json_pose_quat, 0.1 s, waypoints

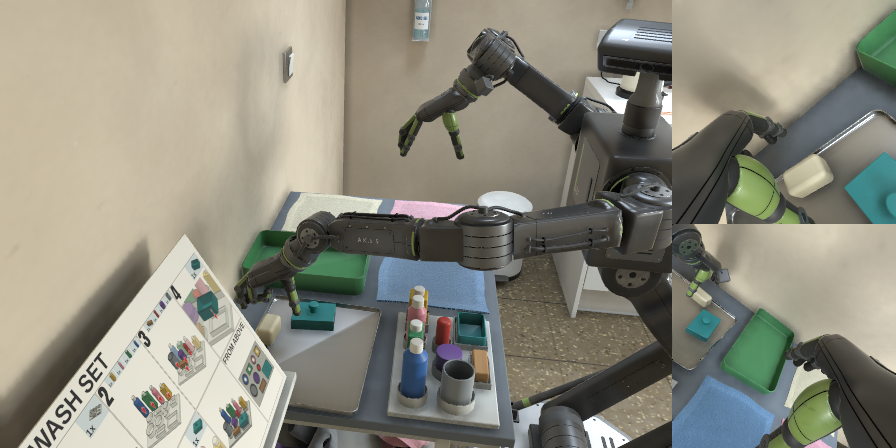R 426 27 343, 0 0 -100, 100 0 0, 96, tips 15 -12 123, 21 106 124, 4 106 125, -13 107 122, -28 104 102. L 719 276 86, 1 -1 -100, -100 9 -1, 94, tips 15 8 124, 24 -102 125, 6 -102 125, -10 -40 66, -21 -39 60. Base. Camera 422 1255 818, 15 -87 -47, -99 -17 1
{"right": {"position": [0.426, 0.027, 0.343], "rotation": [0.000, 0.707, 0.707, -0.001], "gripper": 0.096, "thumb": [0.015, -0.012, 0.123], "index": [0.021, 0.106, 0.124], "middle": [0.004, 0.106, 0.125], "ring": [-0.013, 0.107, 0.122], "little": [-0.028, 0.104, 0.102]}, "left": {"position": [0.719, 0.276, 0.086], "rotation": [0.002, -0.674, 0.739, -0.006], "gripper": 0.094, "thumb": [0.015, 0.008, 0.124], "index": [0.024, -0.102, 0.125], "middle": [0.006, -0.102, 0.125], "ring": [-0.010, -0.040, 0.066], "little": [-0.021, -0.039, 0.060]}, "base": [0.000, 0.000, 0.000]}

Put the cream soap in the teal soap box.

{"right": {"position": [0.426, 0.026, 0.342]}, "left": {"position": [0.720, 0.276, 0.081], "rotation": [0.005, -0.670, 0.742, -0.003], "gripper": 0.075, "thumb": [0.015, -0.004, 0.124], "index": [0.024, -0.090, 0.125], "middle": [0.006, -0.090, 0.125], "ring": [-0.010, -0.041, 0.066]}}
